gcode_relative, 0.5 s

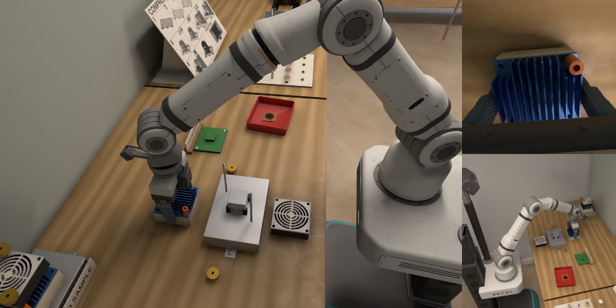R 603 238 31, 1 -1 -100, 6 -100 1, 89. Camera 324 642 650, 22 -67 -71, -96 -26 -6

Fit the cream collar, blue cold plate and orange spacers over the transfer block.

G91 G1 X0.4 Y0.1 Z15.6 A0.0 B0.0 C0.0 S77.7
